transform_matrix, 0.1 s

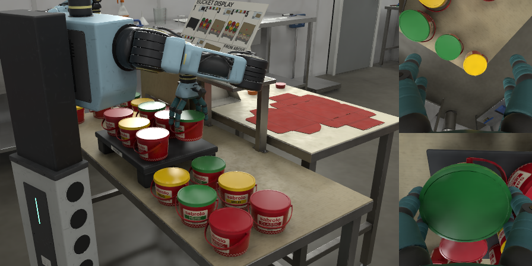R 382 -103 182, -1 0 -100, -96 27 1, 105, tips 19 -60 132, 19 61 132, -19 61 132, -19 -61 132. L 514 510 345, 0 0 -100, -96 -29 0, 112, tips 19 66 131, 19 -66 131, -19 -66 131, -19 66 131. Base. Camera -692 -965 675, 74 56 -37, 60 -80 -1
right matrix: -0.275 -0.961 -0.006 0.382 -0.961 0.275 -0.001 -0.103 0.003 0.005 -1.000 0.182; gripper: 0.105; thumb: 0.019 -0.060 0.132; index: 0.019 0.061 0.132; middle: -0.019 0.061 0.132; ring: -0.019 -0.061 0.132
left matrix: 0.287 -0.958 0.000 0.514 -0.958 -0.287 -0.002 0.510 0.002 0.000 -1.000 0.345; gripper: 0.112; thumb: 0.019 0.066 0.131; index: 0.019 -0.066 0.131; middle: -0.019 -0.066 0.131; ring: -0.019 0.066 0.131
base: 0.000 0.000 0.000

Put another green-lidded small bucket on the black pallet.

right matrix: -0.275 -0.962 -0.006 0.383 -0.962 0.275 -0.001 -0.103 0.003 0.005 -1.000 0.180; gripper: 0.090; thumb: 0.017 -0.019 0.134; index: 0.022 -0.003 0.126; middle: -0.016 -0.003 0.127; ring: -0.016 0.001 0.127
left matrix: 0.287 -0.958 0.001 0.514 -0.958 -0.287 -0.002 0.509 0.003 0.000 -1.000 0.346; gripper: 0.102; thumb: 0.019 0.054 0.131; index: 0.019 -0.054 0.131; middle: -0.019 -0.054 0.131; ring: -0.019 0.055 0.131
